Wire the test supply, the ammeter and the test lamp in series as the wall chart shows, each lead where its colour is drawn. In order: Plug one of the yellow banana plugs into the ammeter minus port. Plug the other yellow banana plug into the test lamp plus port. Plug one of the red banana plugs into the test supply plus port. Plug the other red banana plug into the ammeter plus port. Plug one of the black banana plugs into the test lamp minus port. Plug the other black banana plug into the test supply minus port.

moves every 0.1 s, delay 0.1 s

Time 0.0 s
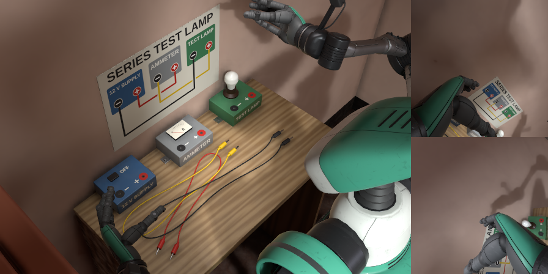C549 R524667487404487526521531593096t515488623i521606624m504606625r487607622l472604602e627703489 L458719391537494593593507463096t515512623i521394624m504394625r487393622l472396602e519789324

hold
Lm500502500
Li498500500m500519499r500511501l500502501
Li496500500m500544485r500542494l502524507
Li495500500m502554462r502563467l506554496
Lm502539457r503549448l507560468
Li498500500m502516471r502521458l505536455
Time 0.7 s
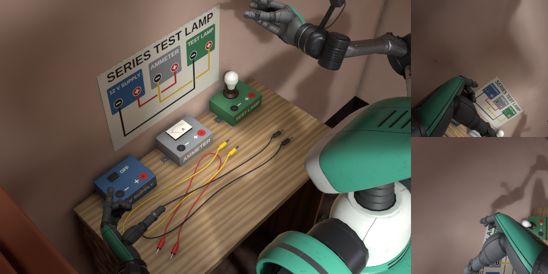C549 R524667487404487526521531593096t515488623i521606624m504606625r487607622l472604602e627703489 L458719391537494593593507463075t515512623i517395624m505448598r489451601l476440605e519789324

Ll501510466
Lm500501494
Lm500500495r500500498l500499496
Lr500500498l500499497 B499500496
Lr500500498l501500498 B495500484
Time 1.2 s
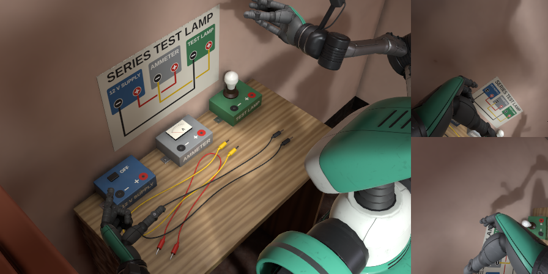C549 R524667487404487526521531593096t515488623i521606624m504606625r487607622l472604602e627703489 L458719391537494593593507463072t515512623i515394624m506456575r490460569l478461562e519789324

Lr500500498l501500498 B489501469
B484502454
B481503442
Lr500499499 B478503433
B476503429
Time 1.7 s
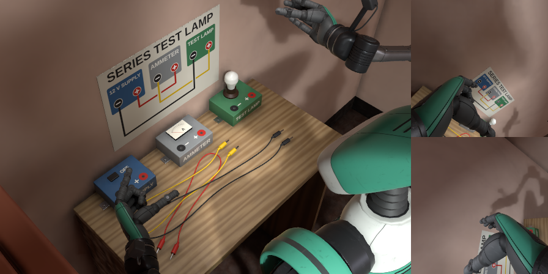C549 R547666489410487541535531588096t515488623i521606624m504606625r487607622l472604602e646703478 L467719405551494586586507449072t515512623i515394624m506456574r490461567l479461559e517788328

B476503428
B477503430
B479503437
R499500500 B483502448
B487501461
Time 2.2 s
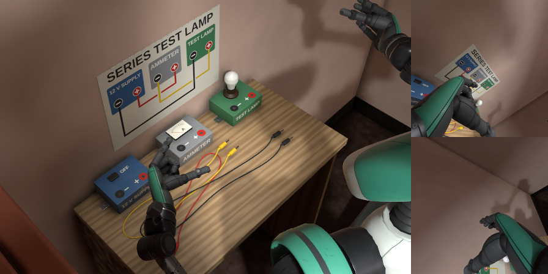C549 R584666485422487562556531577096t515488623i521606624m504606625r487607622l472604602e678703449 L486719423571494571571507430072t515512623i515394624m506456574r490460566l479461559e515789337

B492501476
hold
hold
hold
hold
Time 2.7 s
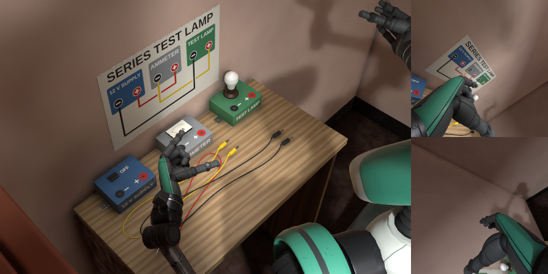C549 R592667483426487566560531573096t515488623i521606624m504606625r487607622l472604602e686703439 L491720427575494566567506426072t515512623i515394624m506456574r490460566l479461559e515789340

hold
hold
hold
hold
L511516520492499507500t500496501i500504501
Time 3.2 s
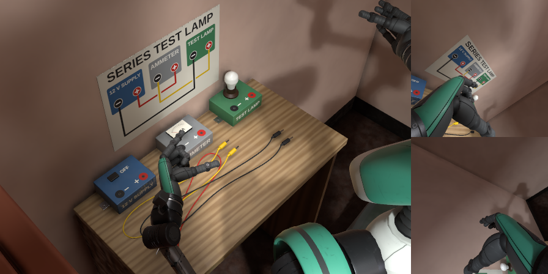C549 R592667483426487566560531573096t515488623i521606624m504606625r487607622l472604602e686703439 L491719426575494566567507426072t515512623i515394624m506456574r490460566l479461559e515789340

L523532539484498515500t500490502i500509502
L528539547480497518500t500489501i500512501
L528539548480496519500t500489500i500513496
L528539548480496519500t500490495i500511492
L528539548479496519500t500490489i500511485
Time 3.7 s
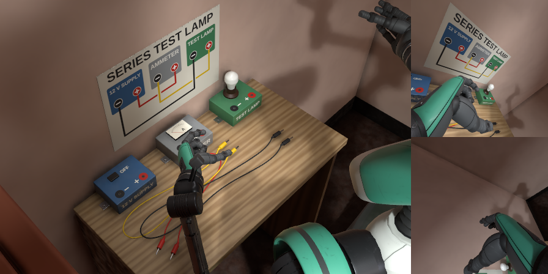C549 R592667483426487566560531573096t515488623i521606624m504606625r487607622l472604602e686703439 L502738447568533566568503427049t515498624i515412623m506456574r490460566l479461559e507785339

L527539548479496519500t501488483i501511486
L527539548480497519500t501490486i501510491e484486549
L526542546480497519500t500489492i501510497
L525545542480496519500t501490498i501505500
L520551532480496519500t501490500i501505500
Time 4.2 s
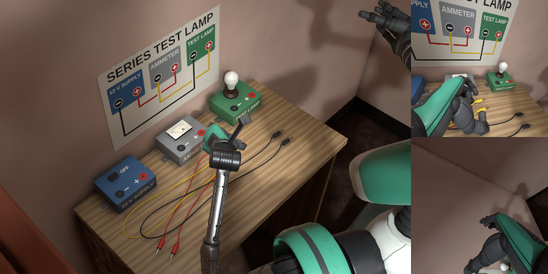C549 R592667483426487566560531573096t515488623i521606624m504606625r487607622l472604602e686703439 L515761472547574549572500431022t516480606i517429608m506456574r490460566l479461559e497778360

L514553522482497517500t500496500i500501500
L507541511489498511500t500500499i501506498m500500499r500500499l500500499
L503525504496499505500t500504500i500502500m501500500l500500501
L500513500t500498500i500502500m500500501l500500501
L500507499t500497499i500503499m499500500l500500501
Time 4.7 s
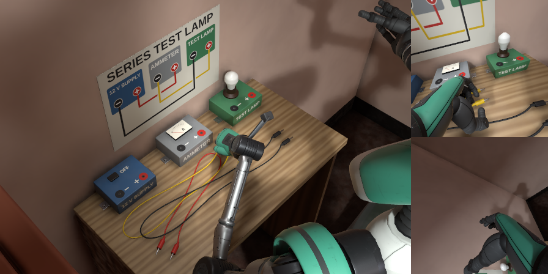C549 R592667483426487566560531573096t515488623i521606624m504606625r487607622l472604602e686703439 L519782479529590533575500434015t517476606i518434607m507456574r490460566l479461559e501776373

L500503500t501488496i502511495m500500497r500500498l500500498
Lt500499500i500500501m501500500r500500501l500500499
Lm500500501r500500501l501500500
Lt500504502l500500501
hold
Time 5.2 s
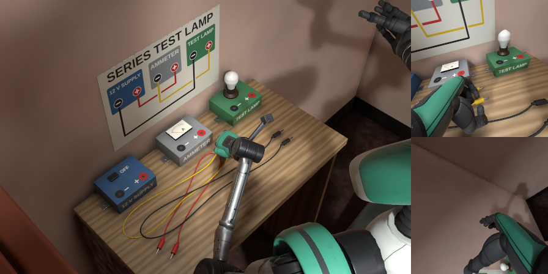C549 R592667483426487566560531573096t515488623i521606624m504606625r487607622l472604602e686703439 L519784479529590533575500434010t517471606i518436608m506457574r490460566l479461559e501777372

hold
hold
L500499499
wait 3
L496508502
L493516504
L493518503499501500500
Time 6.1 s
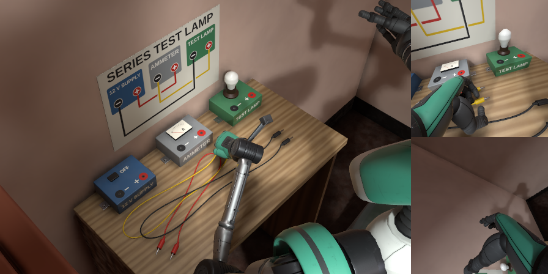C549 R592667483426487566560531573096t515488623i521606624m504606625r487607622l472604602e686703439 L518786480529590533575500434011t517472606i518435608m506457574r490460566l478461560e501777371

L496515502
L498511501
L499508500
L500505500
L500504500
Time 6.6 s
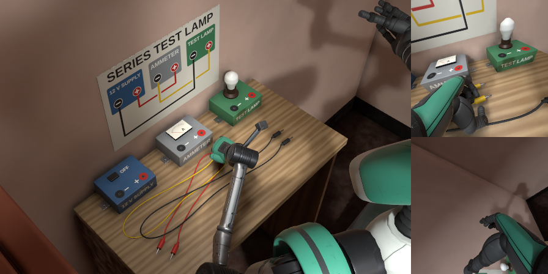C549 R592667483426487566560531573096t515488623i521606624m504606625r487607622l472604602e686703439 L517792481529590532574500433011t517472606i518435608m506457574r490460566l478461560e501778370

hold
hold
Lt500497500i500503500
Lt500495500i500505500
hold
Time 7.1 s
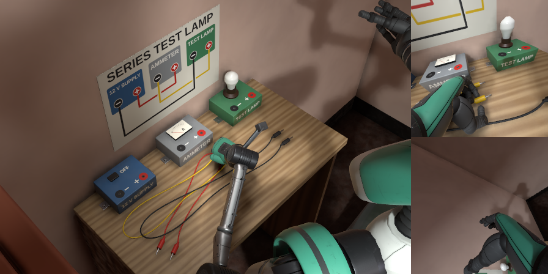C549 R592667483426487566560531573096t515488623i521606624m504606625r487607622l472604602e686703439 L517793481529590532574500433009t518470606i518436608m506457574r490460566l478461560e502778369

Li501505500
Lt500498500i501505500
Lt500498500i501505500
Lt500501500i500501500
Lt501492496i502509495m500500499r500500498l501500499
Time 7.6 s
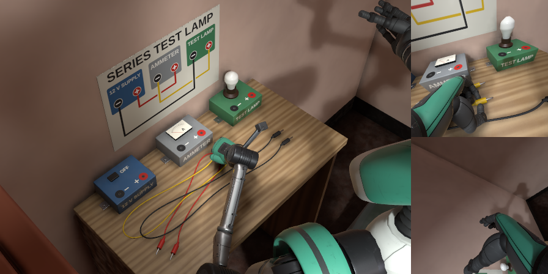C549 R592667483426487566560531573096t515488623i521606624m504606625r487607622l472604602e686703439 L517793481529590532574500433002t518467607i519442608m506457574r490460566l478461560e502778369

Lt502483490i503516489m500500497r500500497l501500497
Lt503478486i504520485r500500497
Lt502482490i503516489m500500497r500500497l501500497
Lt501486493i502514492m500500497r500500497
Lt501490495i502510495m500500497r500500497l501499498
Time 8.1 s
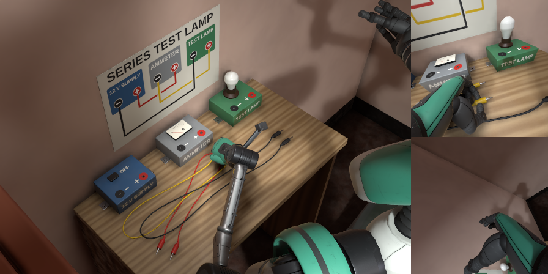C549 R592667483426487566560531573096t515488623i521606624m504606625r487607622l472604602e686703439 L517793481529590532574500433000t518465606i519444607m506457570r490460562l479461556e502778369

Lm500500497r500500497l500500498
Li501511494m500500497l500500498
L500498500m500500497r500499497l500500498
L500489499500500501500e495495503
L500477500500502503500m500499498l500499499
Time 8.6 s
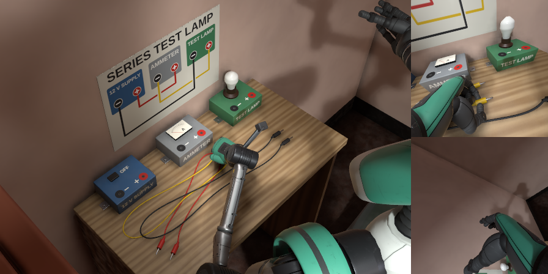C549 R592667483426487566560531573096t515488623i521606624m504606625r487607622l472604602e686703439 L517792481529590532574500433000t518465606i519444608m506456565r490460558l479460553e502778369

L500470501500508511500
L500469500499514520500m500499498r499499499l500499499
L498469499499517525500
L497469498499518525500
L494471497500518525500r500498499l500499499
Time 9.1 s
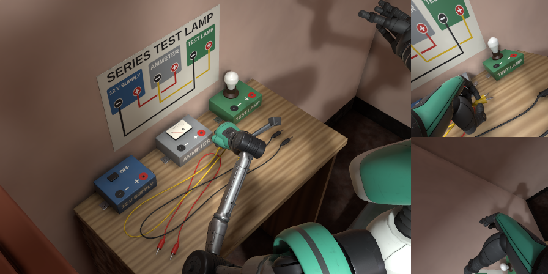C549 R592667483426487566560531573096t515488623i521606624m504606625r487607622l472604602e686703439 L515777480507596527556519420001t518465606i519444608m506455563r490459557l478459551e496771374

L490472495500518525500
L486474492499518525500
L483478490499518525500
L480483488499518525500
L478486487499518524500
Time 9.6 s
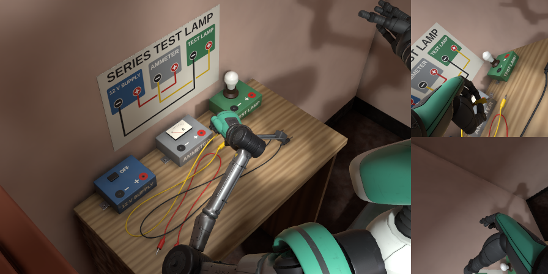C549 R592667483426487566560531574096t515488623i521606624m504606625r487607622l472604602e686703439 L507764476472591530514535407001t518465606i519444608m506455563r490457556l478458551e485761372

L476490487500517524500e476476471
L474493488500517525500
L472496491499518525500
L471498494499518524500t500489494i502512493
L471501500499518524500t501486492i503514491
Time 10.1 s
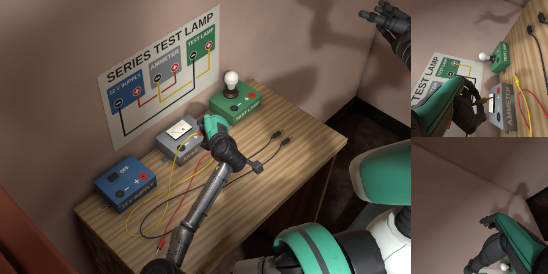C549 R592667483426487566560531574096t515488623i521606624m504606625r487607622l472604602e686703439 L493759471445572543468529410001t518465606i519444608m506455563r490457556l478458551e473749357

L472503505499518525500t502484491i502516490
L474504510500517524500t503482489i501517489
L477506513500516523500t504480487i504519487
L482506513500513519500t504478485i505520484
L486505512500510514500i505520485
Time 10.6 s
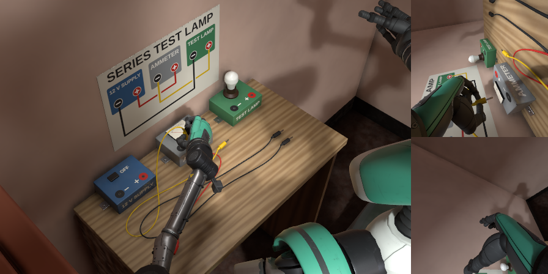C549 R592667483426487566560531573096t515488623i521606624m504606625r487607622l472604602e686703439 L479760476435545561435506425000t517465606i519444608m506455563r490457556l478458551e470741349

L491503509500506508500t503480487i504519486
L495502506t502484491i503516490m500499499r500499499
L498501502t501489494i502512493l500499499
Lt501491495i502510494
hold
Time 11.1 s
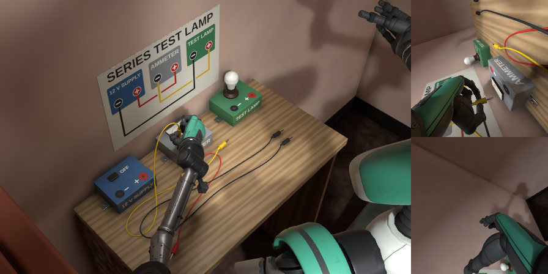C549 R592667483426487566560531573096t515488623i521606624m504606625r487607622l472604602e686703439 L475761480435539565429500430001t517465606i521444608m506454562r490456555l478458550e469740351

Lt502490494m500500501r500501500l501501501
L500500500
hold
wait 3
Lt504489494m500501500
hold
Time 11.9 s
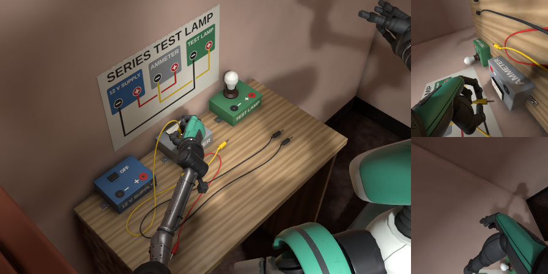C549 R592667483426487566560531573096t515488623i521606624m504606625r487607622l472604602e686703439 L475761480435539565429500430001t516465606i524445608m506454563r490457555l478458550e469740351

hold
hold
hold
L502506502504500499500
L505513504509500497500
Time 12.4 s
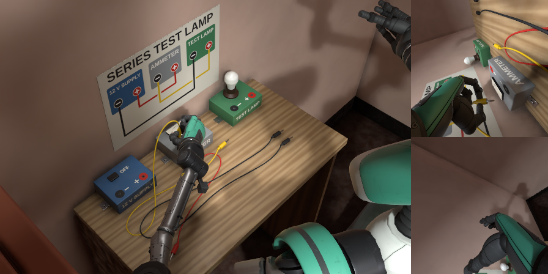C549 R592667483426487566560531573096t515488623i521606624m504606625r487607622l472604602e686703439 L475761480435539565429500430000t517466606i524445608m506455563r490457555l478458550e469740351

L505518503509500497500t505488493i497511493
L503516502507500498500
L502512501i498510494
L501509500502500500500t502489495i501509495
hold
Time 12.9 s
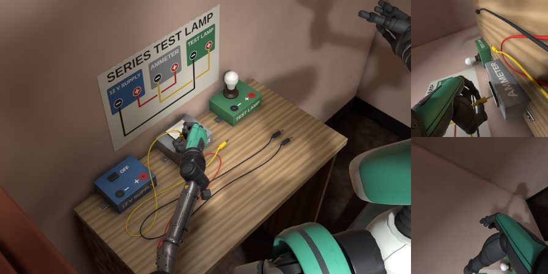C549 R592667483426487566560531573096t515488623i521606624m504606625r487607622l472604602e686703439 L477768482436533570429511430001t520466606i519444608m506455563r490457555l478458550e473749349

hold
hold
L500500500
L500500499499500501500
L497500496497500503500
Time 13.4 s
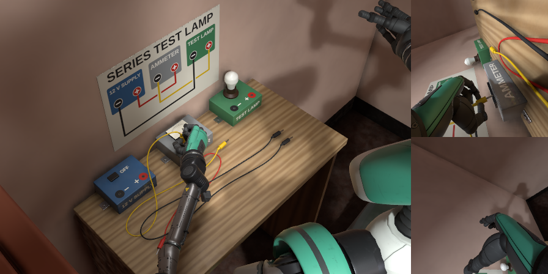C549 R592667483426487566560531573096t515488623i521606624m504606625r487607622l472604602e686703439 L477769482436533570429512430001t520466606i519444608m506455563r490457555l478458550e473751349

L494499494495500506500
L495499495496500504500
hold
L500500499499500500500
L500500500
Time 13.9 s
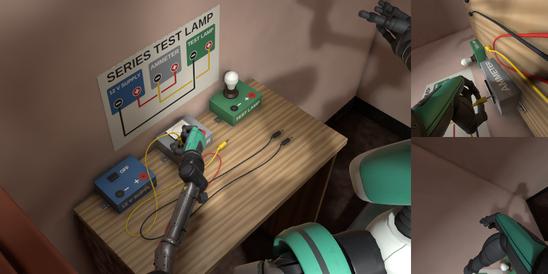C549 R592667483426487566560531573096t515488623i521606624m504606625r487607622l472604602e686703439 L475770480435533568429504430001t520466606i519444608m506455563r490457555l478458550e472747348

hold
hold
L500501500
L501504500t500490495i501510494
L501506500
L501507500
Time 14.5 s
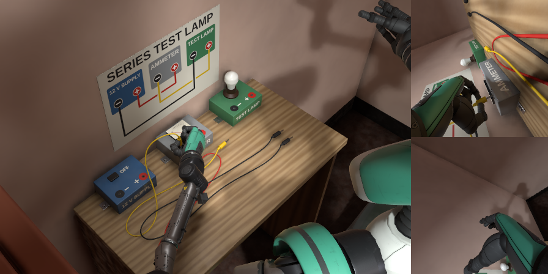C549 R592667483426487566560531573096t515488623i521606624m504606625r487607622l472604602e686703439 L475771480434533568429503430001t520466606i519444608m506455563r490457555l478458550e472747349

L501508500
L501508501
L500508501t502487493i503512492
L500509500t502485492i503514491
L500505500t503483490i504516489
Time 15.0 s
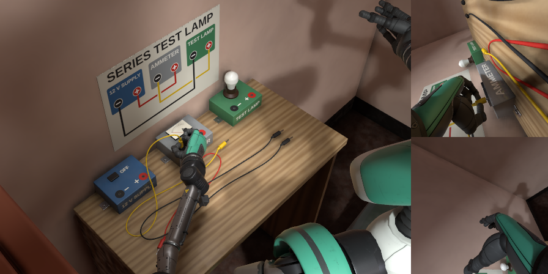C549 R592666483426487566560531574096t515488623i521606624m504606625r487607622l472604602e686703439 L476774480434533568429503430001t518466606i519444608m506455563r490457555l478458550e473749349

Lt503481489i504518487
Lt504479487i505519485
Lt504478486i505520484
Li505520485
L499506500
L498509499
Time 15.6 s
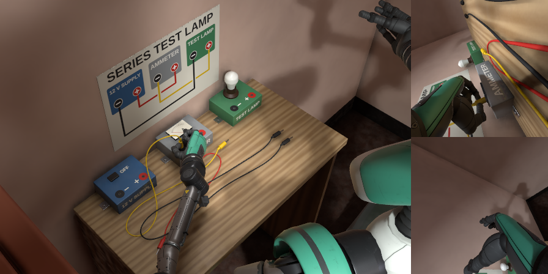C549 R592667483426487566560531574096t515488623i521606624m504606625r487607622l472604602e686703439 L476774480434533568429504430000t517465606i519444608m506455563r490457555l478458550e473749349

L499513499
L499515500
L499516500
L499513500
L499511500
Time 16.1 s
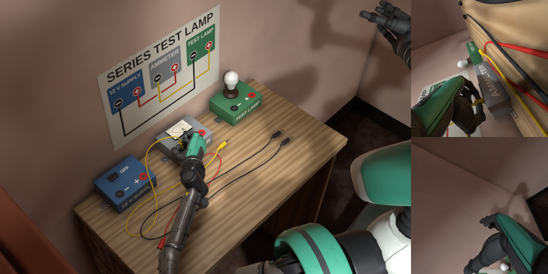C549 R592666482426487566560531574096t515488623i521606624m504606625r487607622l472604602e686703439 L476776480435532569429504430000t517465605i519444608m506455563r490457555l478458550e474751349

L499508500
hold
hold
hold
L499503500t503483490i504516489
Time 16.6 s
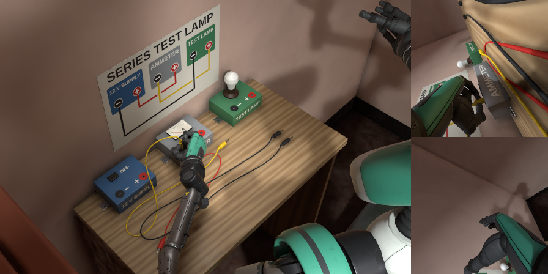C549 R592666483426487566560531574096t515488623i521606624m504606625r487607622l472604602e686703439 L476776480435532568429504430000t516465605i519444608m506455563r490457555l478458550e473751349

L499499500t501494497i501506497
L499498499t500501500i500500501
L500498498t500501500i500499500
L505497494t500502500i500499500
L511497488500499500500t500503499i500499499
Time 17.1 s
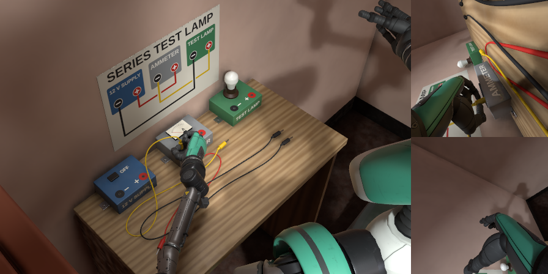C549 R592667483426487566560531573096t515488623i521606624m504606625r487607622l472604602e686703439 L476775479434533568429503430003t517466606i518442609m506455563r490457555l478458550e473750348

L519496481500496495500t499506501i499494499m500500502r500501502l500501501
L524493477500493489500t499510501i498488499m500501506r500503503l501503503e500499487
L525490478500488481500t499513502i498485500m500502507r500501505l500501504e501501492
L522487483501484475500t498514505i498484504m500501507r500501504l500501503e503507499
L519483490501482472500t498515512i498483512m500500505r500500506l500500505
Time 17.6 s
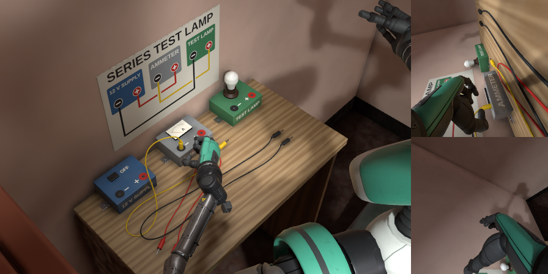C549 R592666483426487566560531574096t515488623i521606624m504606625r487607622l472604602e686703439 L487772469434546559441517421022t516480607i517428608m506457569r490459560l478460554e473749343

L517479497500481472500m500499504
L515476505500481472500t499506506i500495506r500500504l501500504
L513478512500481471500t499502502
L514484518500482471500t500501500
L517492521500482472500t502500500
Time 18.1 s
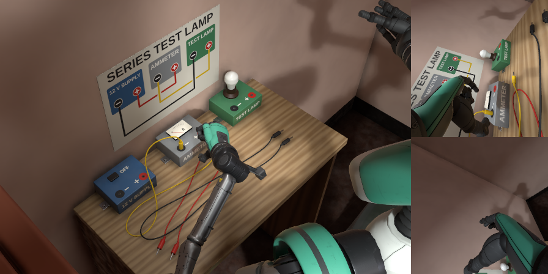C549 R592666483426487566560531573096t515488623i521606624m504606625r487607622l472604602e686703439 L495763469451578540486538409043t513493619i515414620m506456574r490459566l479461559e478759353

L519500522500482473500
L518505522500481472500t501500500
L517510521501481472500e528512530
L516514519501481472500
L513519515501482472500
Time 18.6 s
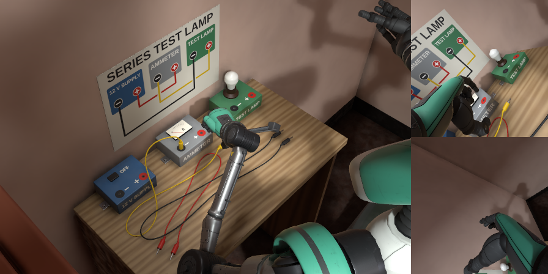C549 R592666483426487566560531573096t515488623i521606624m504606625r487607622l472604602e686703439 L506766481486595529536532413043t515493619i515414620m506456574r490459566l479461559e493769374

L510523512501482472500
L507526509500482473500
L505527506500483475500
L503523502500487481500
L501518500501492488500
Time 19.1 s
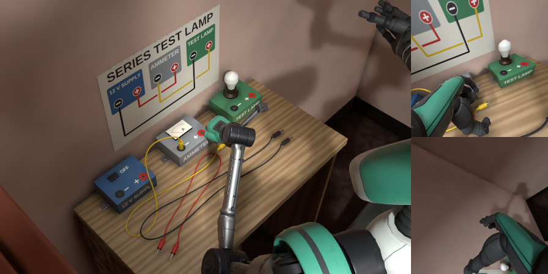C549 R592667483426487566560531573096t515488623i521606624m504606625r487607622l472604602e686703439 L512778486524592531571505430043t515493619i515414620m506456574r490459566l479461559e506776379

L500512500501496494500
L500508500
hold
hold
Li498498500
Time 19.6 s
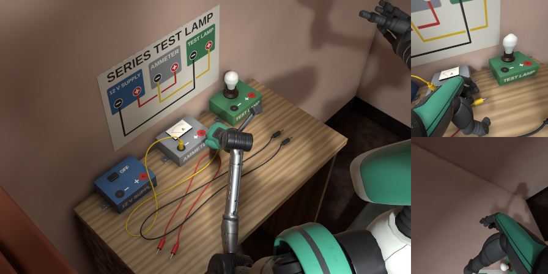C549 R592667483426487566560531573096t515488623i521606624m504606625r487607622l472604602e686703439 L513783486529590533575500434042t515493619i516415620m506456574r490459566l479461559e510779377

L498501499
L498503498i498497500
L496509495499501501500
L494516492i498497499
L494517493
L496512497i498496499
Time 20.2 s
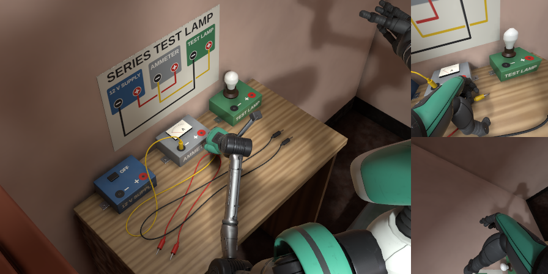C549 R592666483426487566560531574096t515488623i521606624m504606625r487607622l472604602e686703439 L512787484529590533574501433042t515493619i515415620m506456574r490459566l479461559e509780375

L497508499i499496499
L497509500
hold
Li500497500
hold
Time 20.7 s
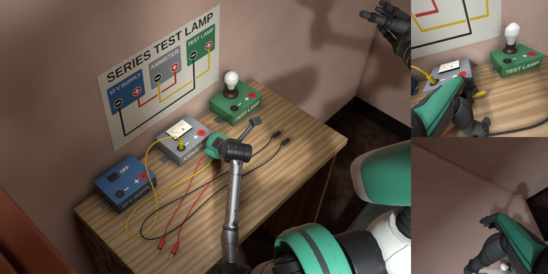C549 R592666482426487566560531574096t515488623i521606624m504606625r487607622l472604602e686703439 L512789483528590533575501433043t515493619i514414619m506456574r490459566l479461559e509781372

Li500497500
L497502502499501499500i501497500
hold
hold
Lt499501500
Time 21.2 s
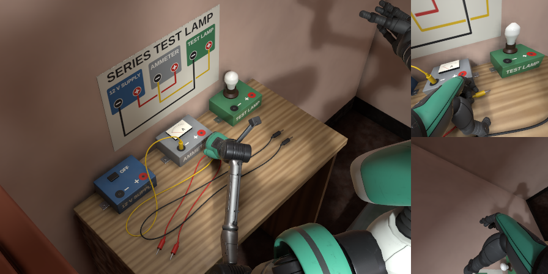C549 R592666482426487566560531574096t515488623i521606624m504606625r487607622l472604602e686703439 L512789483529590533574501433043t516493619i514413620m506456574r490459566l479461559e509781372

Lt499499498i501500497
L498504502t499494491i501507489
L498505502t501488488i502511488
L497506503t501489491i501508492
L497507503t502490496i501507498
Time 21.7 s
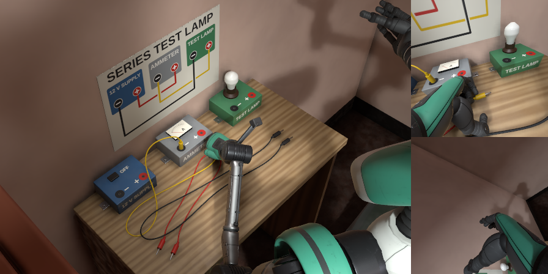C549 R593666482426487566560531574096t515488623i521606624m504606625r487607622l472604602e686703439 L512790483528590534574502433027t516484609i516427609m506456574r490459566l479461559e510782372

L498507503t502491499i501505500
L499506503t500498499i501504499
Lt500491497i502510495m500500497r500500498l500500498
L499501501t501483493i503518490r500500497l500500497
Lt502480492i503518490m500500497l501500497
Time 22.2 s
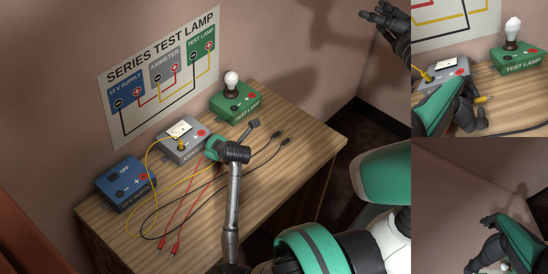C549 R592666483426487566560531573096t515488623i521606624m504606625r487607622l472604602e686703439 L512793484529590533574500433009t517471605i518439605m506456572r490459565l479461558e510782372

Lt500505503i498492505m500500503r500500502l500500502
Li498490506m500500502r500500502l500500502
Lt499507503i497488505m500500503r500500502
Li499495501l500500501
Li499497500
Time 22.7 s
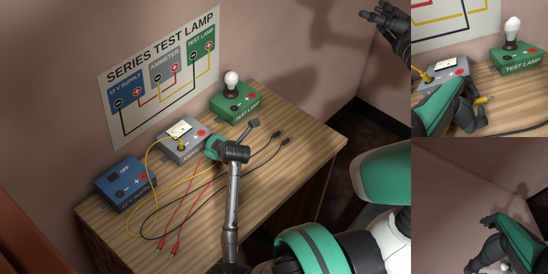C549 R592666483426487566560531574096t515488623i521606624m504606625r487607622l472604602e686703439 L512793484529590532574500433012t517472607i518434608m506456574r490460565l479461559e510781372

Lt500500501i500501500
L499502500t500496500i500505500
L499503500t500495500
L500504500i501506499
Li501506500
Li501505500
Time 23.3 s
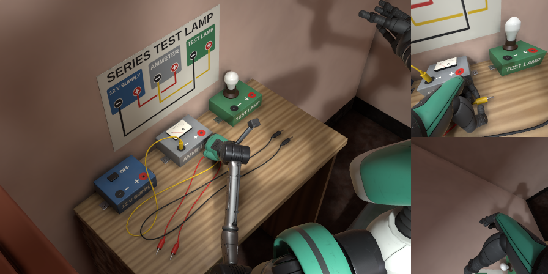C549 R592666483426487566560531574096t515488623i521606624m504606625r487607622l472604602e686703439 L512793484529590533574500433005t518468606i518440608m506456574r490460566l479461560e510782372

Lt499498500i500505500
Lt500499499i500503499
Lt501490494i502510493m500500498r500500498l500500498
Lt502481489i504517488m500500497r500500497l501500497
Lt502479487i504519486m500500497
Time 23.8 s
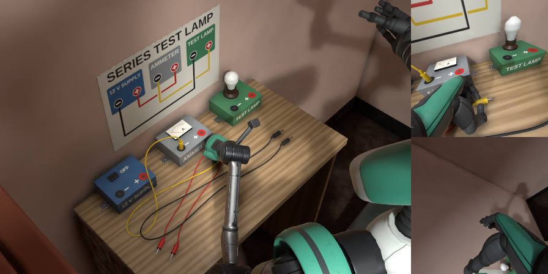C549 R592667483426487566560531573096t515488623i521606624m504606625r487607622l472604602e686703439 L511793484529590533574500433001t518466605i519444607m506456573r490460565l479461558e510782372

L500501500t502479488i505520487m500500497r500500497l501499497
L500492500t502479487m500500497r500500497
L500479500t502479487m500500497l500500498
L501464501500505508500t501481489i504518489m500500497r500500497l500500498
L502456502499512517500t501486492i503514492m500500497l500500498e483483516
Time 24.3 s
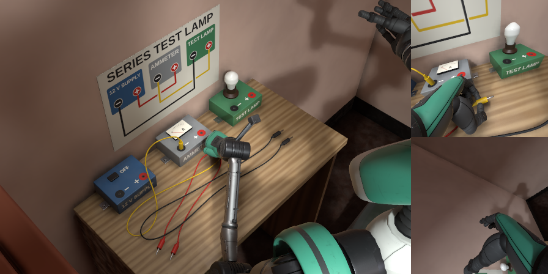C549 R592667483426487566560531573096t515488623i521606624m504606625r487607622l472604602e686703439 L511788484529590532574501432000t519465606i519444607m506456568r491460560l479460554e510781373

L508454505499516523500t500490494i502510494m500500497r500499497l500499498e481479520
L514456508499518525500i502511494m500500497l500499498
L523463513500518526500t500491494i502510494m500500497r499499498
L531471517500519526500t501491495m500499498r499499499l500499499
L537481519499519526500t501490494
